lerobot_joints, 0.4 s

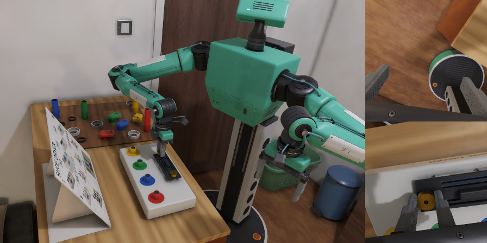R joints 66 38 -84 124 70 -94 -77, 427 -114 92, -1 0 -100, 32 95 -1, 25. L joints 60 73 -43 121 92 -110 45, 453 398 280, 0 0 -100, 0 -100 0, 110. Torso joints 677. Base. Camera 1152 627 833, -65 -58 -49, -70 70 11
{"right_j1.pos": 66.1, "right_j2.pos": 37.9, "right_j3.pos": -83.5, "right_j4.pos": 123.9, "right_j5.pos": 70.2, "right_j6.pos": -93.6, "right_j7.pos": -77.0, "right_grip.pos": 23, "left_j1.pos": 60.2, "left_j2.pos": 73.0, "left_j3.pos": -43.3, "left_j4.pos": 121.1, "left_j5.pos": 91.9, "left_j6.pos": -109.9, "left_j7.pos": 44.9, "left_grip.pos": 100, "t1.pos": 677.1, "forward.pos": 0.0, "left.pos": 0.0, "turn_left.pos": 0.0}

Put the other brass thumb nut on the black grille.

{"right_j1.pos": 61.9, "right_j2.pos": 37.3, "right_j3.pos": -78.8, "right_j4.pos": 123.9, "right_j5.pos": 68.2, "right_j6.pos": -97.4, "right_j7.pos": -29.2, "right_grip.pos": 17, "left_j1.pos": 60.2, "left_j2.pos": 73.0, "left_j3.pos": -43.3, "left_j4.pos": 121.2, "left_j5.pos": 91.9, "left_j6.pos": -110.0, "left_j7.pos": 45.0, "left_grip.pos": 100, "t1.pos": 677.2, "forward.pos": 0.0, "left.pos": 0.1, "turn_left.pos": 0.0}
